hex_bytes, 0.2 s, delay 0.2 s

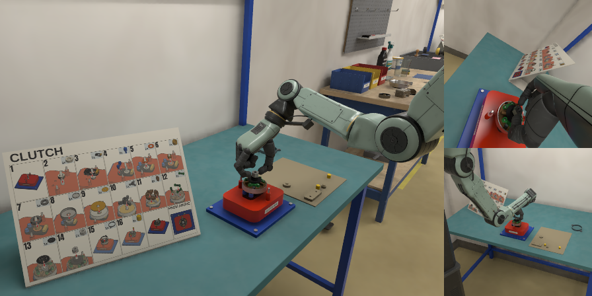R 107 468 895, 0 100 1, -90 0 -43, 12, tips 22 34 129, 24 78 130, 8 52 89, -13 49 79. Base. Camera 587, 1 39 92, 100 -3 0

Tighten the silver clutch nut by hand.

8088077FD7FE7F33E5EA67FF8308038007DB7FF800800800800800800800800800
